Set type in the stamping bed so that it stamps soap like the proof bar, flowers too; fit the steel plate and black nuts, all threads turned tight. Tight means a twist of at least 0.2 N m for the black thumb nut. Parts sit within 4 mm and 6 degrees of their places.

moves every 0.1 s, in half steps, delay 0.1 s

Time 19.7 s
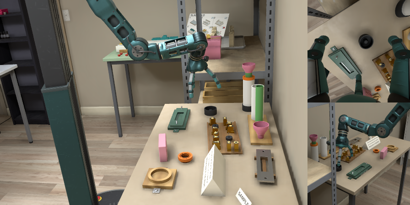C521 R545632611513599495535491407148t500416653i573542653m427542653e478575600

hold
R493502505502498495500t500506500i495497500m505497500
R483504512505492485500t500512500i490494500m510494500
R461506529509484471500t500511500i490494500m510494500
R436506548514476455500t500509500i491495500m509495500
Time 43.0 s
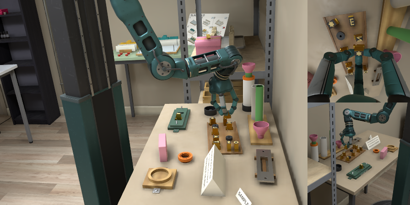C521 R560637551518598497570485430010t500481652i517510652m499501650e501577529

R421486540535490450500i490493495
R403490547529490456500
R395494554517492477500
R396500561502494501500
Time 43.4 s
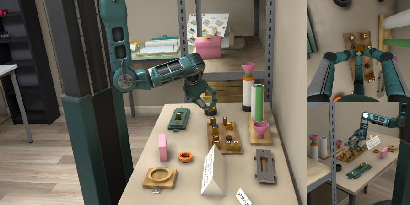C521 R543634561547586520569478431010t500481652i517510652m499501650e467583523

R403510565484498525500
R413518563468504540500
R424528557460508543500
R437534550462510537500i490493495m504498497
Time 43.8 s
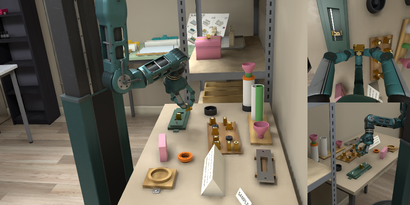C521 R521637574530595506572481433010t500481652i517510652m499501650e463582518

R456534537473508525500i490493495
R473530520484504515500i490493495
R489524508494502508500i490493495
R499516502i490492495
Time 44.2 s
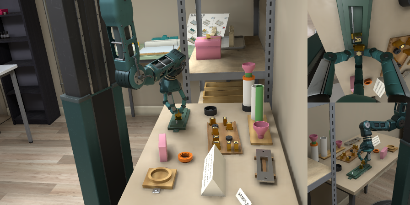C521 R512644581514598487572481433010t500481652i517510652m499501649e473583526

Ri490492495
Ri490492495m503498498
R500500500i490492495
Ri490492495
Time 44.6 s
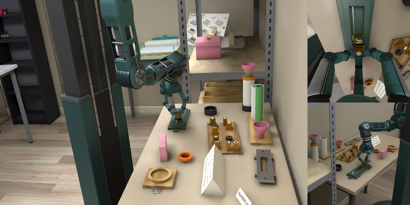C521 R513646581513598487572481433010t500481652i517510652m498501649e474583527

R499500502i490492495
R500504504i490492495
R501508507i490492495
R503510508501500503500i490492495
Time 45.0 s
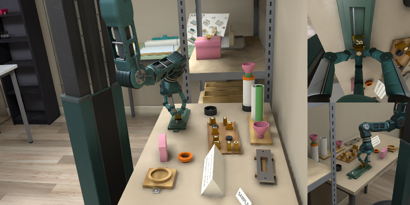C521 R512647581513598487572481433010t500481652i517510652m498501649e474583528

R501510507i490492495
R498508504i490492495
R496506503499500502500i490492495
R500506500501500507500i490492495
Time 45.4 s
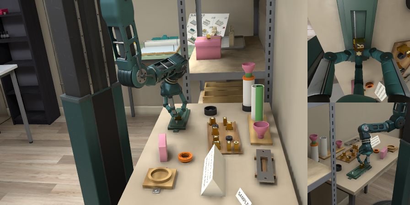C521 R512649583512598487572483433010t500481652i517510652m498501649e475582529

R503506499504500511500i491492495
R505506498504500515500i491492495
R505506498503500517500i491492495
R504506500502500514500i490492495
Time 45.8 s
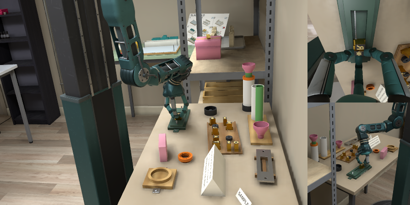C521 R513650582503599489573491433010t500481652i517510652m498501649e477582531

R503506499502500510500i490492495
Ri491492494
Ri491492495
R500502500500500500500i491492495m503498499
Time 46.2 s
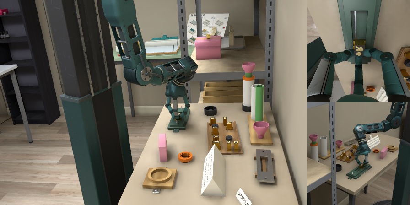C521 R513651582497599490574496433010t500481652i517510651m498501649e480582532

Ri491492495
Rt500506498i494494497m502499499
Rt500501499i499499499m500500499
R500500500t500499500i501500500
Rt500499500i501501500m499501500
R500498500t500498500i501501500m498501500
R500490500t500498500i502501500m497502500
R502480496501498498500t500497500i502501500
R508470488503492493500t500495500i505503500m489506502
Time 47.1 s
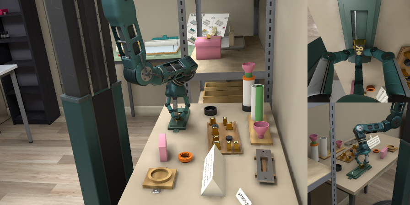C521 R514650582497599490574496433016t500478652i520511652m496502649e480582532

R519464474509484482500t500497500i503502500m485509502
R532470451514470467500t500499500i501501500m486508502
R542476434515458454500i499499500m490506501
R550476422514450447500m495503501
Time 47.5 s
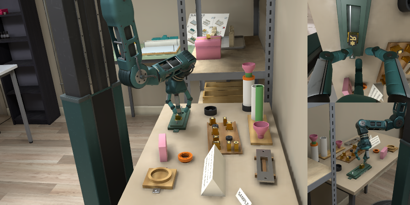C521 R518643577512599498581489443031t500475652i523513652m484509651e474583526

R557478416507446443500i499499501
R562484412495444445500
R565488409484444450500
R571492405470444461500
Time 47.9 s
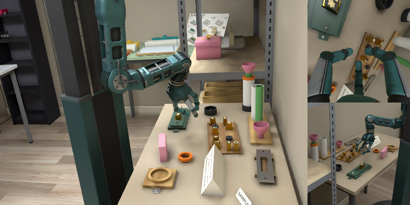C521 R531638559547587516587457476033t500475652i522513653m479512652e460582518

R578498402457446473500
R584502402446446492500
R586510403441446512500
R585518405444446529500
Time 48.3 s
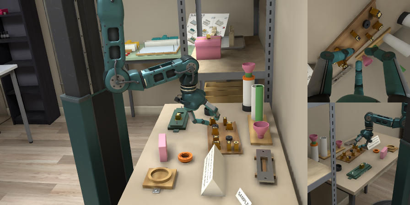C521 R548637538556581515577442527033t500475652i522513653m479512652e464582522

R578526411451450539500
R565530424461458539500
R547528443473466534500
R525520465483480521500
